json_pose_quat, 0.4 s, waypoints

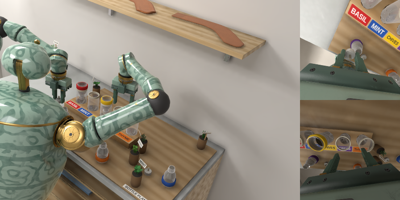R 462 -250 182, 0 0 -100, 6 -100 0, 68. L 378 44 136, 0 0 -100, 6 -100 0, 30. Base. Camera -591 -710 929, 81 26 -52, 38 -91 15
{"right": {"position": [0.462, -0.250, 0.182], "rotation": [0.001, 1.000, 0.031, -0.002], "gripper": 0.068}, "left": {"position": [0.378, 0.044, 0.136], "rotation": [0.001, -1.000, -0.029, 0.000], "gripper": 0.030}, "base": [0.000, 0.000, 0.000]}

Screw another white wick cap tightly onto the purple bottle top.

{"right": {"position": [0.462, -0.249, 0.182]}, "left": {"position": [0.378, 0.020, 0.139], "rotation": [0.000, -0.910, -0.414, 0.001], "gripper": 0.024}}
